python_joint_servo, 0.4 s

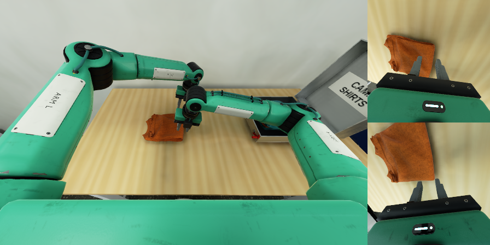R joints 72 26 -79 114 72 -85 86, 496 4 95, 9 23 -97, -1 -97 -23, 34. L joints 100 4 -115 71 -75 85 63, 644 6 98, -5 24 -97, 0 -97 -24, 36. Torso joints 594. Base. Head 0 50. Camera 133 -2 580, 64 0 -77, 0 -100 0
right.servo_j([1.265, 0.450, -1.381, 1.984, 1.260, -1.485, 1.507])
right.gripper.move(0.034)
left.servo_j([1.751, 0.064, -2.010, 1.232, -1.314, 1.478, 1.093])
left.gripper.move(0.036)
torso.move(0.594)
base.move(0.000, 0.000, 0.000)
head.move(0.002, 0.874)

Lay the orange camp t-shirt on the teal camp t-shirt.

right.servo_j([1.240, 0.490, -1.382, 1.999, 1.248, -1.458, 1.483])
left.servo_j([1.732, 0.023, -2.019, 1.194, -1.319, 1.485, 1.099])
